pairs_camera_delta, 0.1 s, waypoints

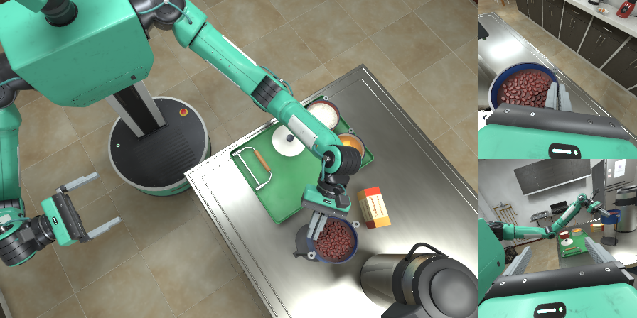R -316 93 748, 86 -46 21, 50 85 -17, 110. L 192 193 825, -24 91 33, -95 -29 10, 5. Base. Camera 1085, 0 -29 -96

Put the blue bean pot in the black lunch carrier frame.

R: position x=+0 y=+0 z=+0 rotation rx=-0.1 ry=+0.1 rz=+0.0 | L: position x=+0 y=+10 z=+39 rotation rx=+0.3 ry=-0.2 rz=-0.3 grip=-5 | base forward=+0 left=-1 turn_left=+0.0
